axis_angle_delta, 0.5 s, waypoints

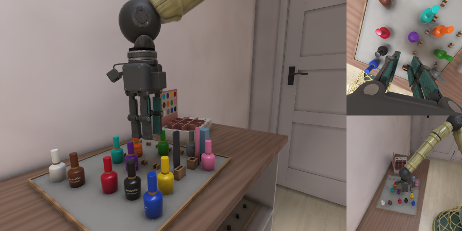R 680 -241 136, 0 -1 -100, -1 -100 1, 31. Camera 433 110 256, 44 -87 -21, -90 -44 -3

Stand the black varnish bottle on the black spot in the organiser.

position: -0.9 7.7 -1.1; rotation: 0.98 0.18 0.09 0.2
